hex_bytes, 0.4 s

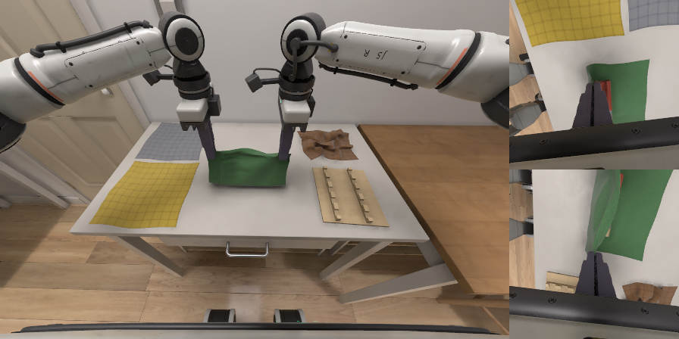R 80 323 348, 0 100 0, 1 0 100, 2. L -121 321 351, 0 100 0, 2 0 100, 2. Base. Head 0 48. Camera 1260, 0 74 67, 100 0 0

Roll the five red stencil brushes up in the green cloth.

80585475D7FF7F480FFBA7FC84E76B800800800FFF800800800800800
